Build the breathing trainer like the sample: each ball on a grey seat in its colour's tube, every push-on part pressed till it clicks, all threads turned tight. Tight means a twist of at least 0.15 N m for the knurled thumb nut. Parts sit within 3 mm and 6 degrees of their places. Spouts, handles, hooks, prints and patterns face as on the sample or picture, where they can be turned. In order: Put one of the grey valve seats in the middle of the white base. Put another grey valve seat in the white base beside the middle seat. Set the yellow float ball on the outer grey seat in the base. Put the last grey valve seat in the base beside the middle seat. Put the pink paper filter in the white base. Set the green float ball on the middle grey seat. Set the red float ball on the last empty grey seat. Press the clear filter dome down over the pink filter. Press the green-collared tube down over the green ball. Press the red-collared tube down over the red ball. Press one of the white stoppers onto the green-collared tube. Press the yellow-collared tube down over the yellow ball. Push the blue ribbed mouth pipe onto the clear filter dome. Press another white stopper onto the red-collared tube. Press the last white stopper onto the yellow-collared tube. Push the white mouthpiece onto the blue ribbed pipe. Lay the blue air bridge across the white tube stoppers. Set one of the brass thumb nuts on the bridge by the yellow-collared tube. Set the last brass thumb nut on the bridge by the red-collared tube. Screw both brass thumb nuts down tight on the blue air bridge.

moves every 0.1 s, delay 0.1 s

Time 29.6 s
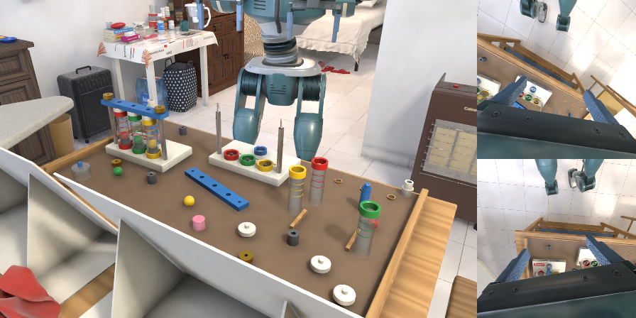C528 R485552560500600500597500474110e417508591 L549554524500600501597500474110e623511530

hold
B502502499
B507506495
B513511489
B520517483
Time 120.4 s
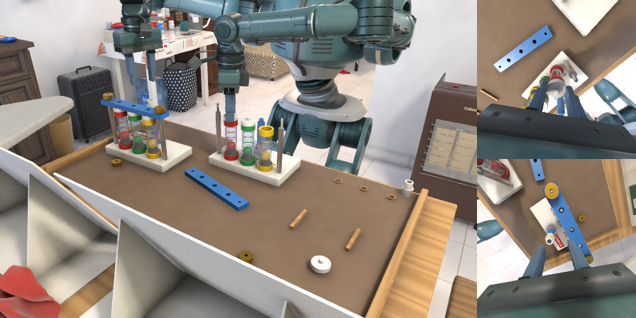C528 R438574495501600499425500433043e431527570 L495593478500600501505499600034e564527450

Le498505500
hold
L500510499
L500505499
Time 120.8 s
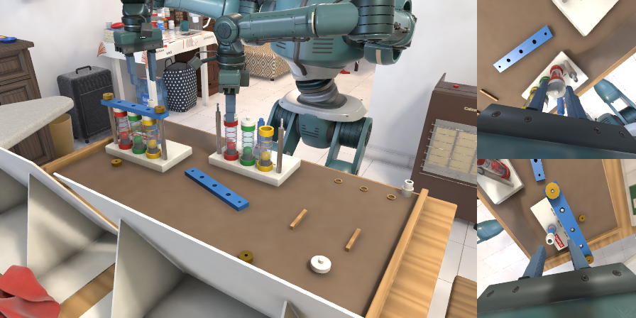C528 R438574495500600499425500433043e431527570 L495593478499600500505500600034e564527451

L500501500
L500499500
L500498500
hold
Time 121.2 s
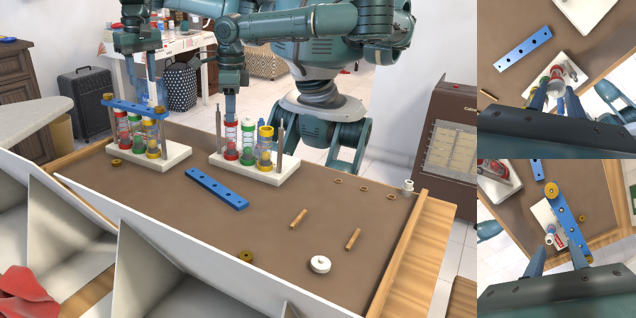C528 R437574495501600499425500433043e431527570 L495593478500600500505500600034e564527451

hold
L500498500500500500510
L500498500500500500509
hold
hold
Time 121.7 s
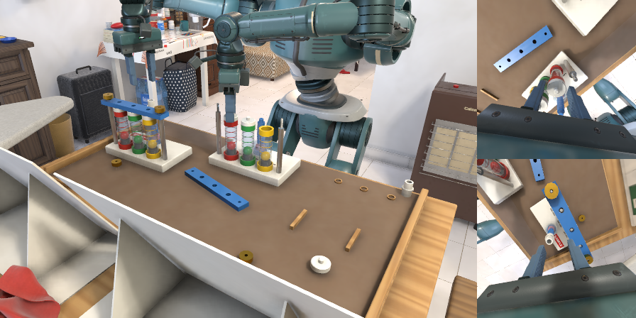C528 R438574495501600499425500433043e431527570 L495592478500600500505500600043e564527451

L500494500
L500481500
L502471495500499501500
L506468487500498501500
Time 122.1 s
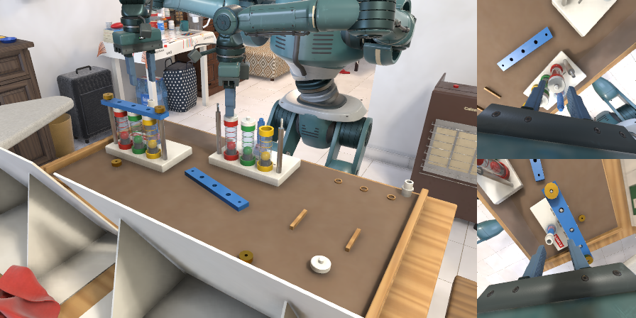C528 R438574495501600499425500433043e431527570 L495587478500600500505500600043e565525451

L511477476500497502500
L516492464500497502500
L519506457500497502500
L520515456500497502500
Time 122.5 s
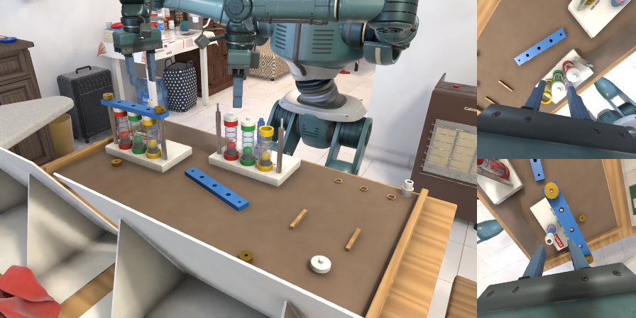C528 R438574495501600499425500433043e431527570 L500579466497600500501500600043e573521448

L520518456500497502507
L519519455500496502500e527510490
L519519455500496502500
L519519456500497502500
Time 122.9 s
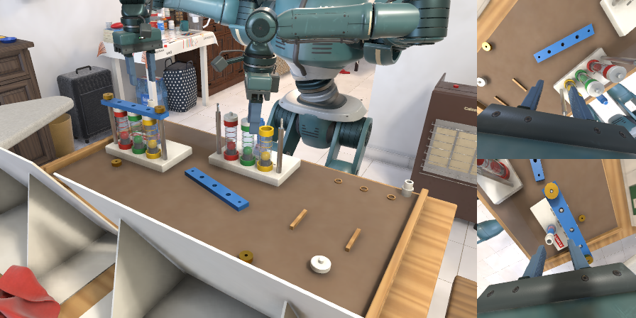C528 R438574495501600499425500433043e431527570 L509587446493600500495499600050e586526442

L519519456499497502500
L520519455499497502500
L519519456500497502500
L519518456500497502500
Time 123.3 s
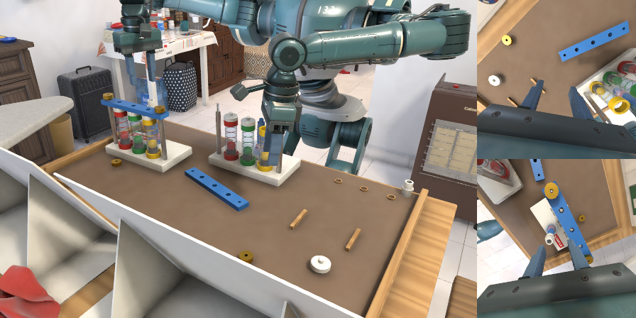C528 R438574495501600499425500433043e431527570 L518596427490600500491499600050e596532439

L519518456499497502500
L519519456499496502500
L519519456499496502500
L519518456499497502500
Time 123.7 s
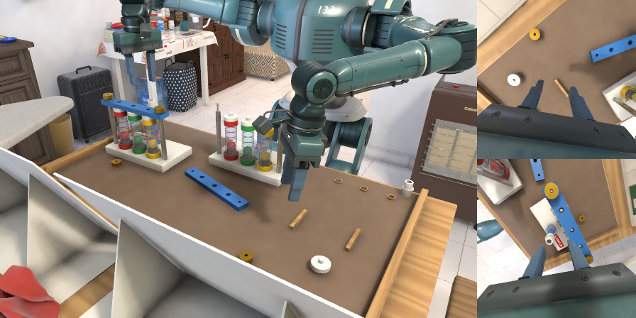C528 R438574495501600499425500433043e431527570 L526604408488599499486499599050e601539438

L519518457499497502500
L518519458499497503500
L516519463500497502500
L512517471500498501500
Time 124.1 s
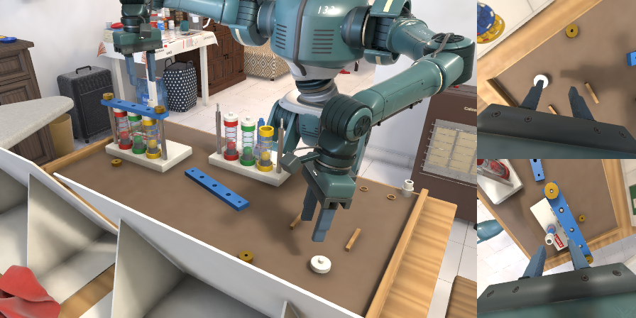C528 R438574495501600499425500433043e431527570 L535612389484599498481499598050e601545438

L507512482499499501500
L503506493
hold
hold
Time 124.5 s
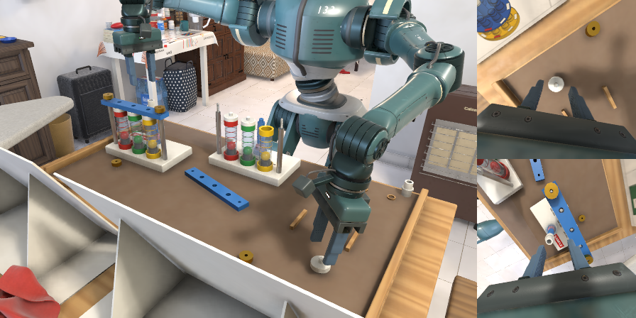C528 R438574495501600499425500433043e431527570 L538617383483599497480500598050e597549438

L500508500500499500500
L500515500
L500517500
L499514500499500500500
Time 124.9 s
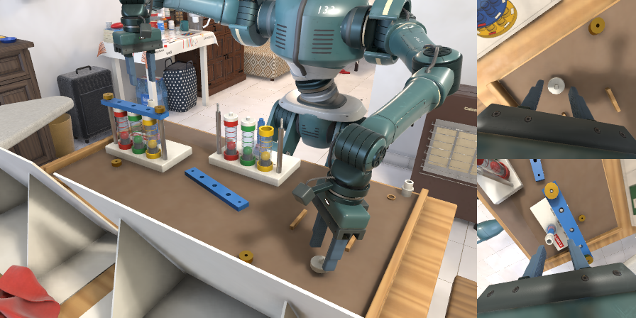C528 R438574495501600499425500433043e431527570 L538621383483599497479500598050e597551439

L499510500
L500506500
L500503500
hold
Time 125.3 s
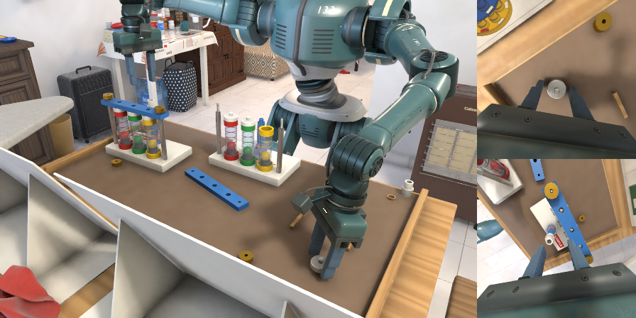C528 R438574495501600499425500433043e431527570 L537625383483599496479500598050e596553439

hold
L500500500500500500460
L500500500500500500460
L500500500500500500460
L500500500500500500463
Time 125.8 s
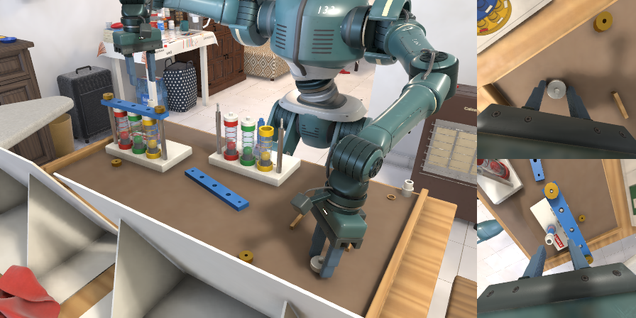C528 R438574495501600499425500433043e431527570 L537625383483599496479500598037e596553439

hold
hold
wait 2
L500487500
L500473502500501500500
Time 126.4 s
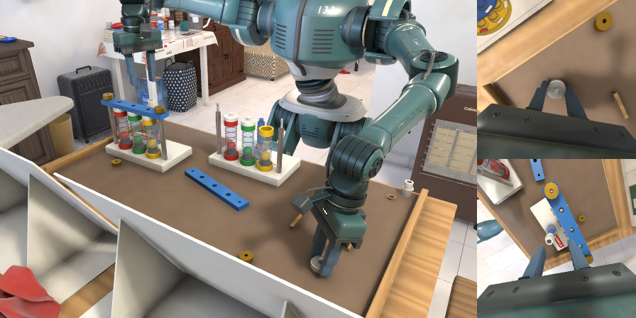C528 R438574495501600499425500433043e431527570 L537625383483599496479500598034e596553439

L499461508500502500500
Re500500501 L497457516500503500500e514474499
L494460526500504500500
L491466536501504500500
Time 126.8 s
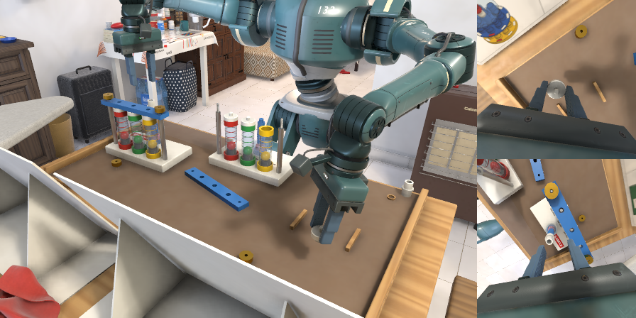C528 R438574495501600499425500433043e431527570 L536608387483598496482501598034e601544438

L489472542501503499500
L488476545501503500500
L488479546500504500500
L488479546500504500500
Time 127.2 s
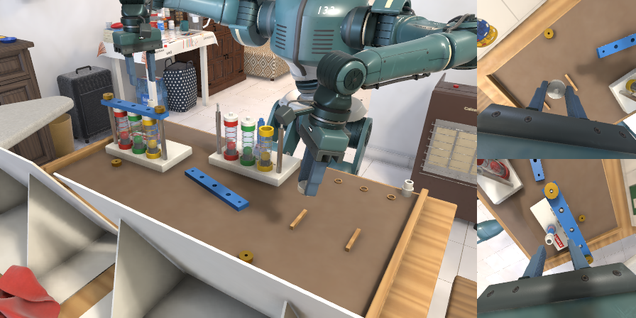C528 R438574495501600499425500433043e431527570 L531596406483599497488501599034e608537439

L488480547501504500500
L488480547501503500500
L487479547501503500500
L487479547501504500500e493483503
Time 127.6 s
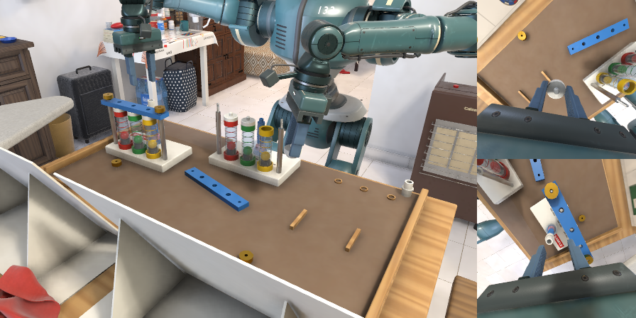C528 R438574495501600499425500433043e431527570 L527588424483599498492501600034e610532440

L488480546500504500500e490483503
L488480546500504500500
L488481547501504500500
L488485547501503500500
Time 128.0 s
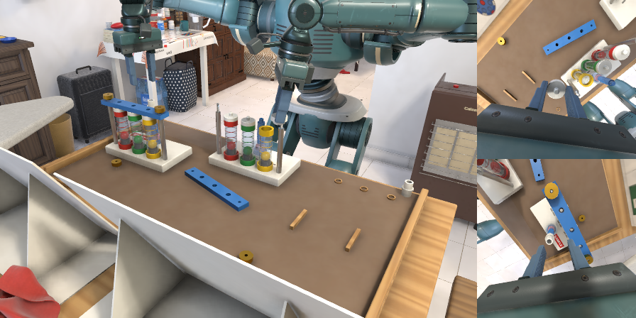C528 R438574495501600499425500433043e431527570 L521577446483598499499501600034e606525441

L489498541500503500500
L491512534500503500500
L494522520501503500500
L497525508
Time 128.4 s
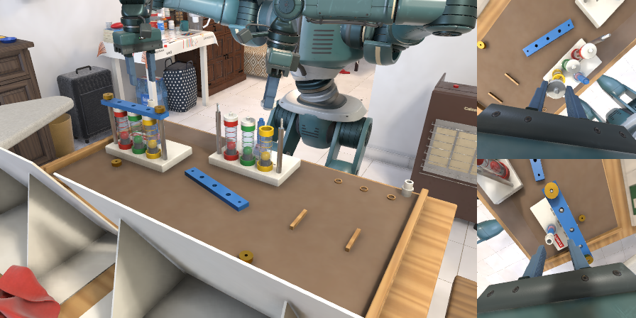C528 R438574495501600499425500433043e431527570 L516578463483599500503500600034e598522442

L499517502
hold
hold
hold
L501507499
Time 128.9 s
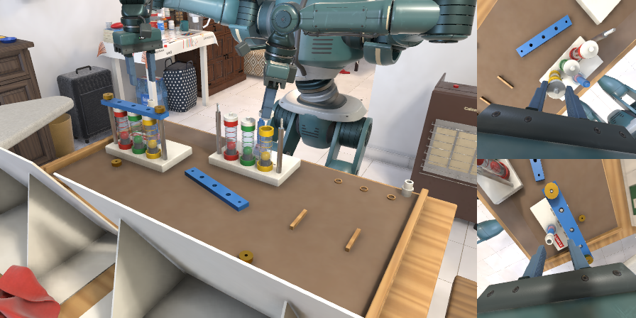C528 R438574495501600499425500433043e431527570 L516584464483598501504500600034e597525441

L502513499
L501513500
L500511500
L500510500e499501500
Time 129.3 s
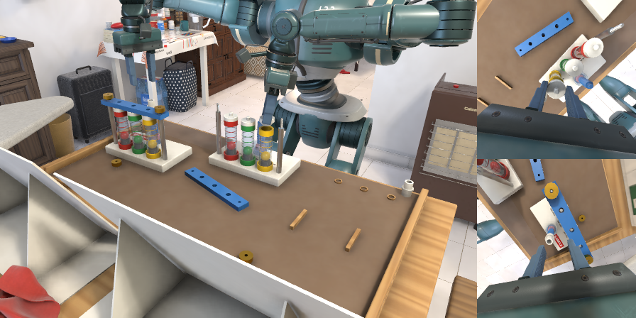C528 R438574495501600499425500433043e431527570 L516588464483598501504500600034e597527440

L500510500
L500510500
L500512500
L499514500
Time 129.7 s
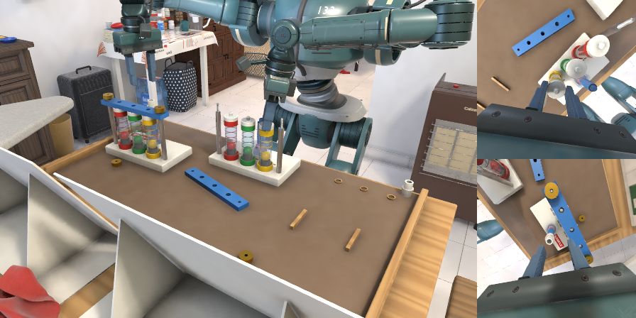C528 R438574495501600499425500433043e431527570 L516592464482598501504500600034e597528440

L499517500
L499518499
L499516499
L500511499
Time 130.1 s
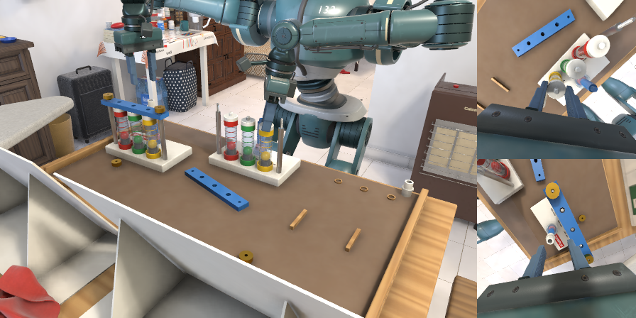C528 R438574495500600499425500433043e431527570 L516592464482598500504500600034e597529440

L500505499
L500502500
L500499500
hold
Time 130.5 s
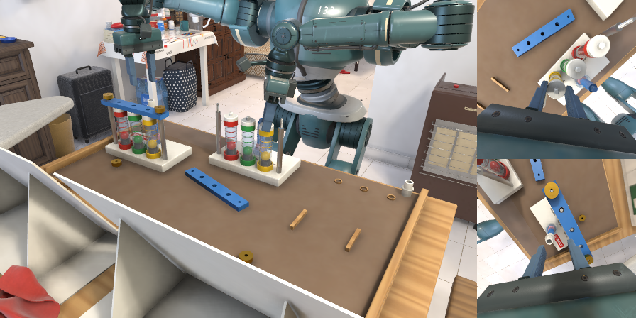C528 R438574495501600499425500433043e431527570 L516592464482598501504500600034e597529440

hold
hold
L500499500500500500510
L500499500500500500509
hold
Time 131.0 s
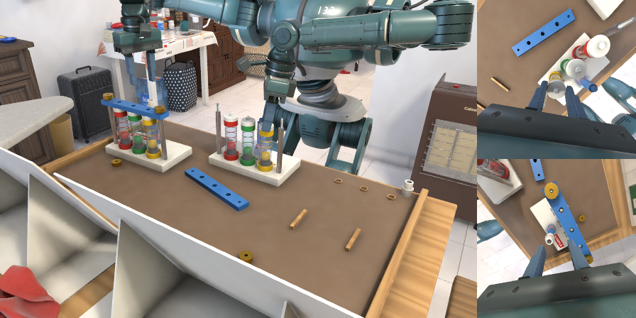C528 R438574495501600499425500433043e431527570 L516592464482598500504500600039e597528440

hold
R501494499500500500503 L501493500500501500500
R502482498 L501479500
R508478492498500499500 L507470499500502501500
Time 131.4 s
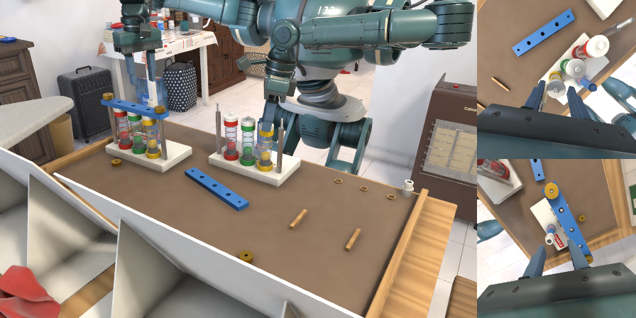C528 R438573495501600499425500433046e431527570 L516591464482598501505500600043e597528440

R518486482497500497500e505489486 L517468496500503502500
R527500474497500497500e505494479 L530477493501503502500
R532512469497500497500e504502476 L542494489501504502500
R533520467496500496500e504507475 L549509488500504502490
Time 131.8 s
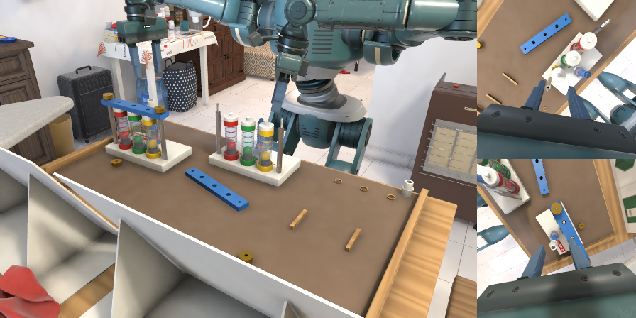C528 R445567488504600496426500433046e433523564 L523579463480598502508500600043e607524441

R533523467496500496500e506506473 L550518488500504502500
R533523468496500497500 L549520488501504502500
R533524468495500497500 L549520487501504502500
R533524468495500496500 L550520487500504502500
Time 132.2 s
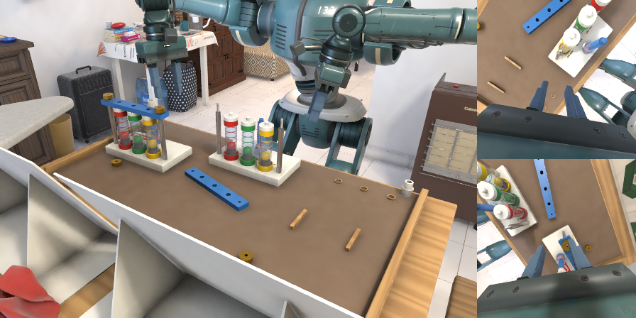C528 R459577474509599491426500433046e436526552 L545585457476597504515500599033e632532445

R532523468496500496500 L550520487500504502500
R532523468496500496500 L550520488501504502500
R532525469495500497500 L549520488501504502500
R529530472495500497500 L549519487500504502500
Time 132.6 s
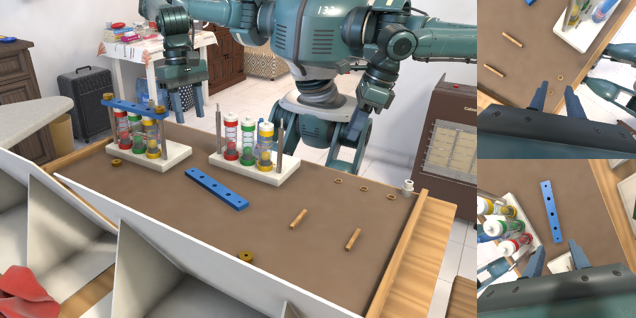C528 R474587460515598485425501433046e441531539 L567593452473596506521500598033e656542460

R524536476495501496500 L550519487500504502500
R518542482496500496500 L548522488501504502500e525511542
R511545489496500497500 L545525489501504502500e518511535
R505543494496500497500 L535526491500504502500e512505525
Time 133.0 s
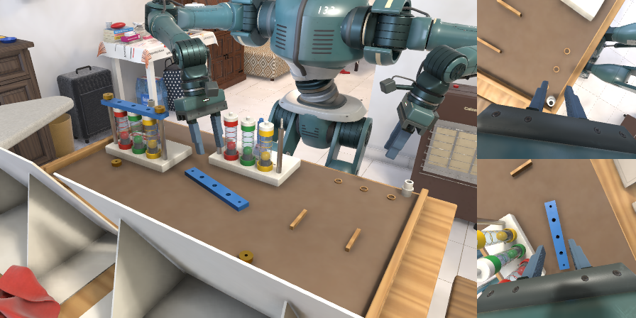C528 R484600450519596479425500434046e446541530 L586601448470595508526500597033e671547479

R502536498497500497500 L523527494500504501500e506501513
R500524500498500498500 L512522497
R500510500 L504510498500501500500
R500501500
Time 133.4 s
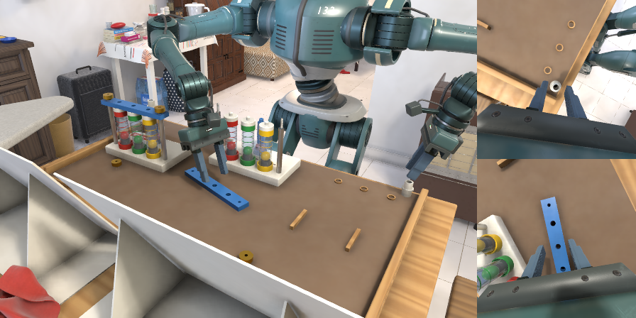C528 R486618448524594475425501434046e446550530 L600613444468594511531500595033e674549486

hold
hold
hold
R499510500 L500512501
R499519500 L499522501
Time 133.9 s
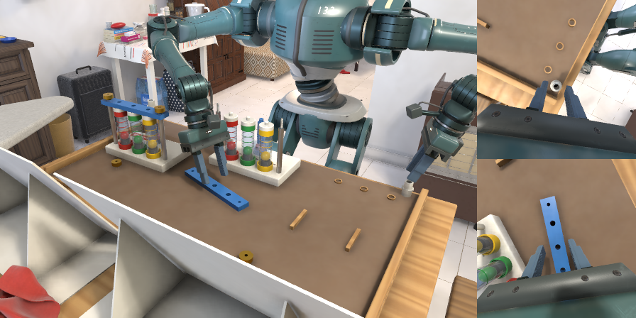C528 R487618448524594474425501434046e446550530 L600613444468594511531500595033e674549486

R500517500500500501500e502505499 L499519501
R500508500e502500497 L500510501
R500503500
hold
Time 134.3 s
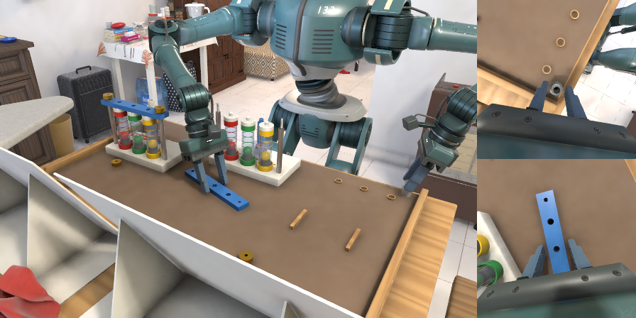C528 R486624448523594474425500434046e447552529 L599621445468594511531500595033e673548484

hold
R500500500500500500460 L500500499500500500467
R500500500500500500460
R500500500500500500460 L500500500
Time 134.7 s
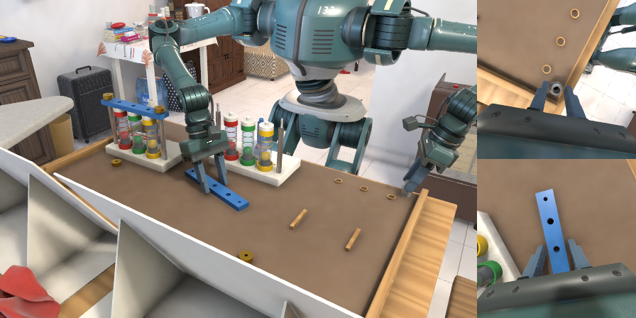C528 R486625448523594474425500434041e447552529 L600621445468594511531500595027e673548484

hold
hold
hold
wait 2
L495488501
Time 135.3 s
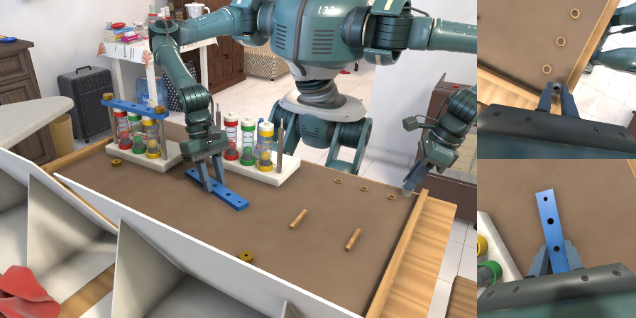C528 R486625448523594474425500434032e447552529 L600621445468594511531500595016e673548484

L488476503
L474473506
L461475508
L454478509
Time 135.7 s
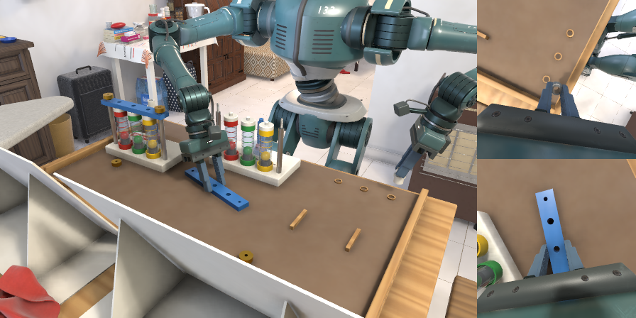C528 R486625448523594474425500434032e447552529 L591611446468594511531500595016e672547482

L451481509
L449482510
L449482511e466489462
L451482513e463486464
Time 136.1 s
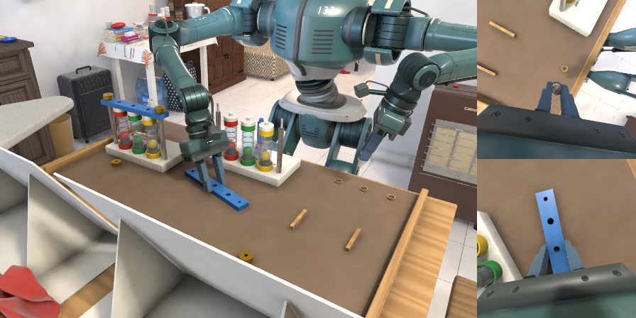C528 R486625448523594474425500434032e447552529 L570603450468594511531500595016e662545466

L452483515e461484467
L453483520
L455482524
L457482528
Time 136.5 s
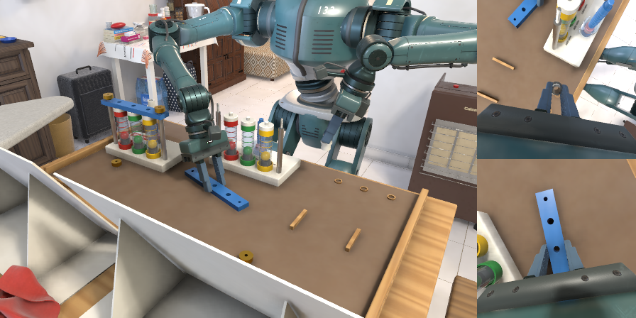C528 R486625448523594474425500434032e447552529 L549595458468594511531500595016e644538450

L459482530
L461483532e450480487
L462483533
L462483533
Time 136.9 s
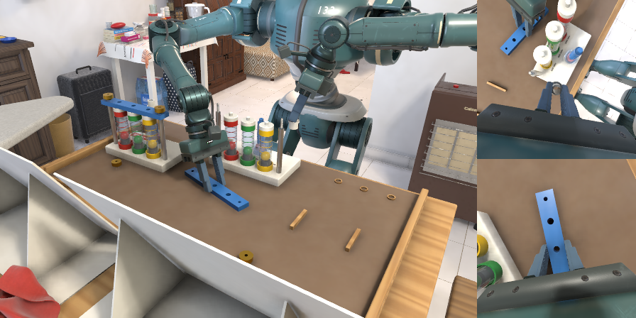C528 R486625448523594474425500434032e447552529 L533589469468594511531500595016e622531442

L463485531
L469491526
L477496521
L487498511
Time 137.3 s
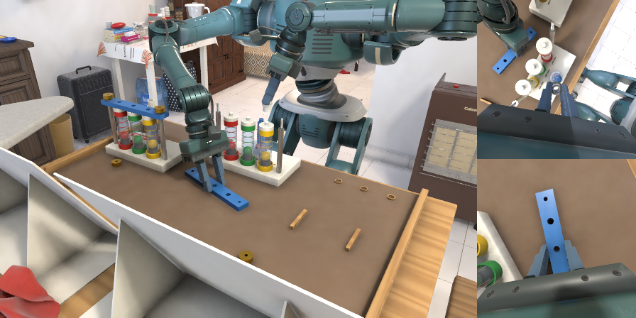C528 R486625448523594474425500434032e447552529 L516583483468594511531500595016e601524441

hold
L500500500
hold
L500502500
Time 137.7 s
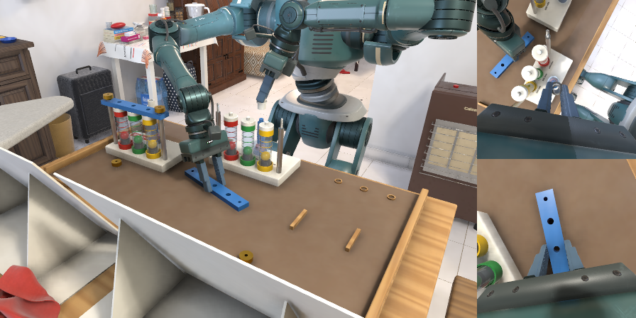C528 R486625448523594474425500434032e447552529 L514582485468594511531500595016e596523441

L500508499e500500500
L500513499
L500513499
L500512500
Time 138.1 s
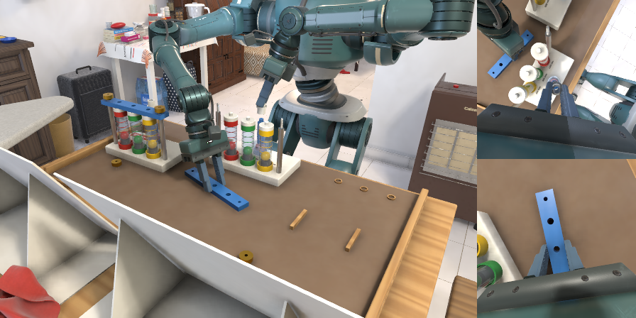C528 R486625448523594474425500434032e447552529 L514585485468594511531500595016e596524441

L500509500500504500500
L501507500500508500500
L500507500500511500500
L500508500500512500500
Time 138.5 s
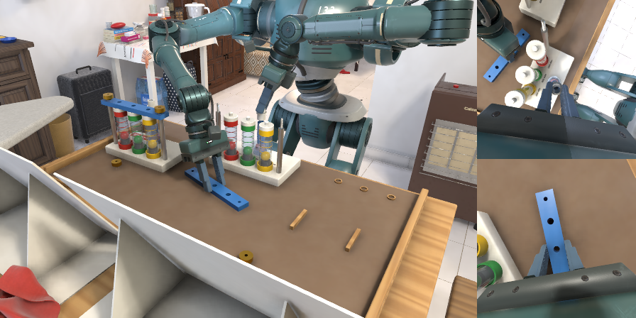C528 R486625448523594474425500434032e447552529 L514590485468594513539500592016e596527441

L500511500500513499500
L499513501500514499500
L499514501500514499500
L499515501500514499500
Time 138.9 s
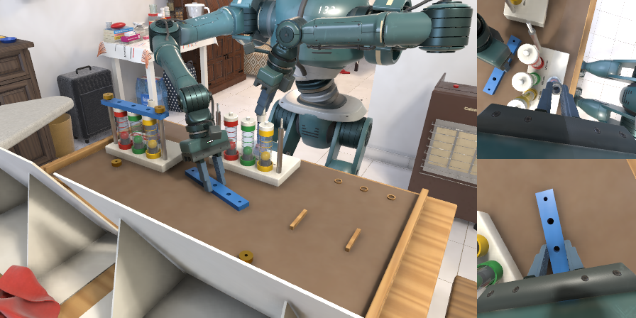C528 R487624448523594474425500434032e447552529 L514591485472594519556500583016e596530440

L499512501500510499500
L499511501499507500500
L500507500
L500503500
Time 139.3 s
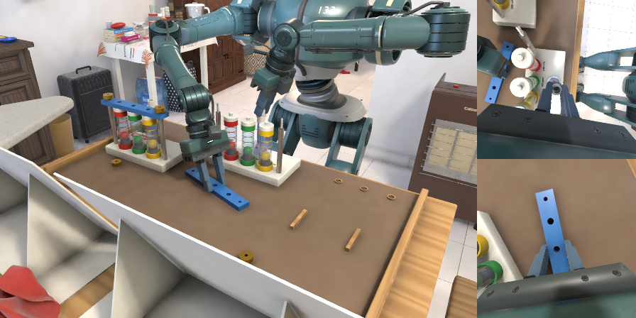C528 R487625448523594474425500434032e447552529 L514592486474594523566500575016e595532440

L500500500
L500498499
hold
hold
L500498500500500500510
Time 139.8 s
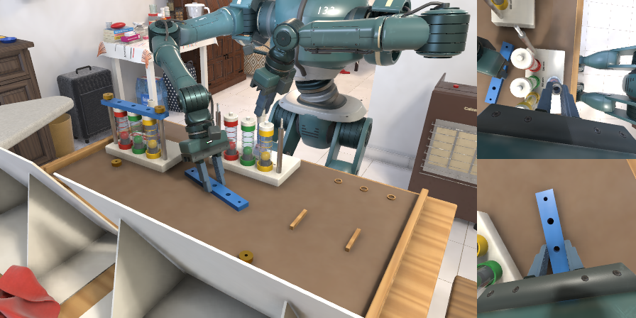C528 R486625448523594474425500434032e447552529 L514592485475594523567500574016e595532440

hold
hold
hold
L501493500500499500500
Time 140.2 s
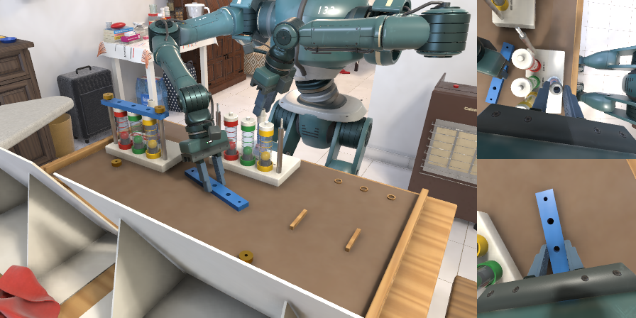C528 R486625448523594474425500434032e447552529 L514591485475594523567500574026e595532440

L501480500500496500500e503485503
L500470494500490500500
L498467484500485500500
L497474472500483500500
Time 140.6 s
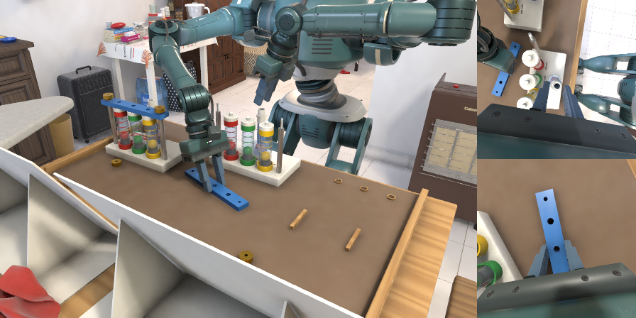C528 R486625448523594474425500434032e447552529 L514582483472594520559500581026e597527441

L496489462500482500500
L495503457500481500514
L495511456500481500500
L495513456500481500500
